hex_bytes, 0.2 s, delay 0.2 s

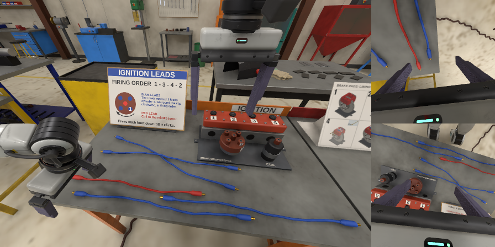R 92 188 276, 0 100 0, -100 0 1, 128. L -356 418 179, -42 91 1, -10 -3 -100, 128. Base. Camera 503, 0 65 76, 100 0 0

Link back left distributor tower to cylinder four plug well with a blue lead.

8008008008008008000007BB7DC80381E7C3802000800800800
